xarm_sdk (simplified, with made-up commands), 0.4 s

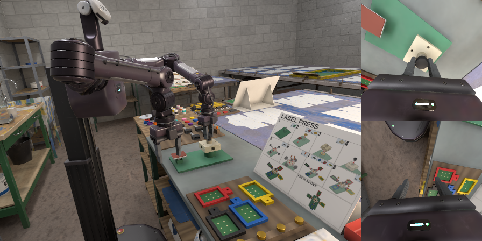R 353 -291 211, 0 0 -100, 82 57 0, 70. L 537 87 126, 0 0 -100, 69 72 0, 32. Base. Camera 429 -1051 575, -3 96 -29, 100 0 -9
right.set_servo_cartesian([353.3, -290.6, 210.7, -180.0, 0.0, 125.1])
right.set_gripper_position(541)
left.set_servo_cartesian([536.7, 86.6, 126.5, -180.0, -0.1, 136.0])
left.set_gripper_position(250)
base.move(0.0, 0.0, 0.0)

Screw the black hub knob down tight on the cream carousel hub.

right.set_servo_cartesian([353.2, -290.8, 210.4, -179.9, 0.0, 125.1])
left.set_servo_cartesian([536.7, 87.4, 126.8, -179.9, -0.1, 80.9])
left.set_gripper_position(157)
